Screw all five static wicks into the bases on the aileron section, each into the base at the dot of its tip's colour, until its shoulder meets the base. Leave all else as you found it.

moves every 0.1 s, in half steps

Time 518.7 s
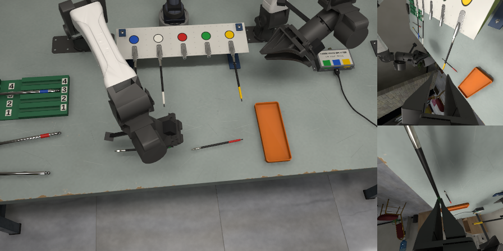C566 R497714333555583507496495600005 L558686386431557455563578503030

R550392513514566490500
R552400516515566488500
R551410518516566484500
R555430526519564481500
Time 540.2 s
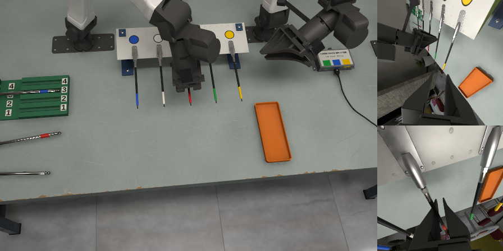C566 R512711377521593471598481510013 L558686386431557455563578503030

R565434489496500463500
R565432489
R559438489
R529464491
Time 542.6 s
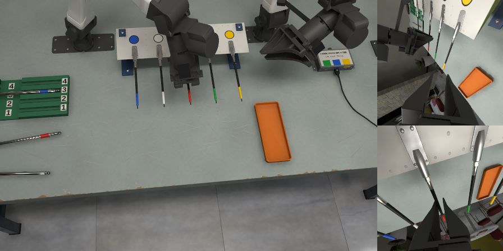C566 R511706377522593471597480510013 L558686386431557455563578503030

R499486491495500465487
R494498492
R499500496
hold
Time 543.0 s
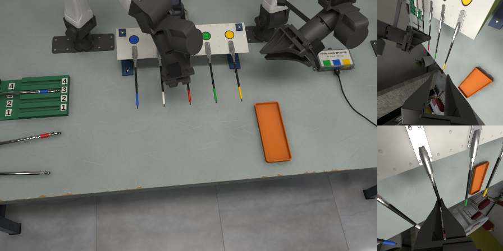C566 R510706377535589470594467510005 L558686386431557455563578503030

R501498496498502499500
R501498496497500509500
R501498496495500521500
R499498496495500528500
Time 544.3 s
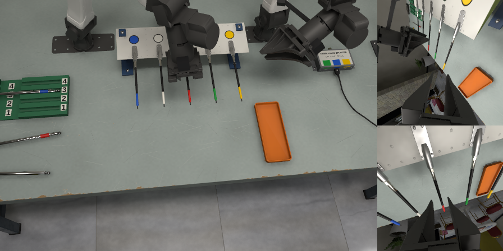C566 R507699376517593467598486511037 L558686386431557455563578503030

R432416495500500500513
R424424494
R424430494
R446452498
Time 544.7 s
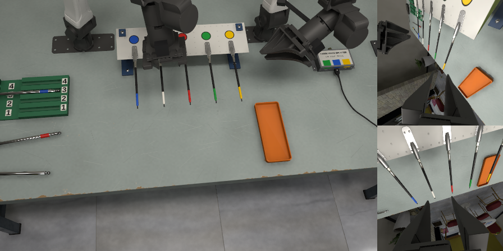C566 R494685375517593467598486511050 L558686386431557455563578503030

hold
R493494502
hold
hold
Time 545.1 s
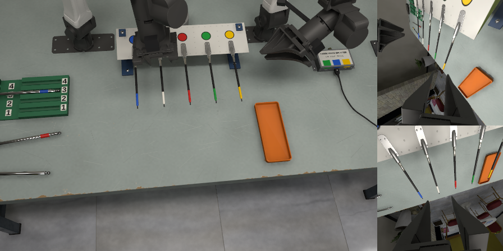C566 R491682375517593467598486511050 L558686386431557455563578503030

hold
hold
hold
hold
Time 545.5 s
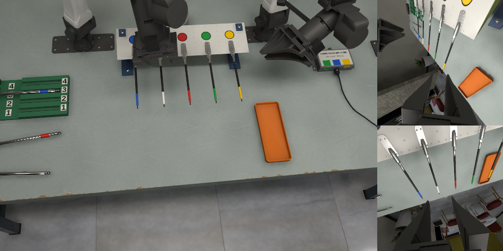C566 R491682375517593467598486511050 L558686386431557455563578503030

hold
hold
hold
hold
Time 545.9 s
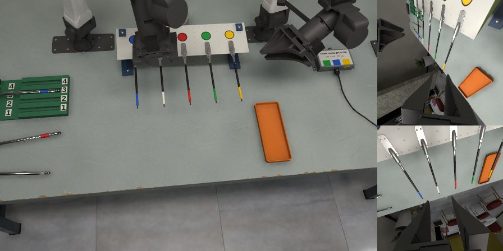C566 R491682375517593467598486511050 L558686386431557455563578503030

done
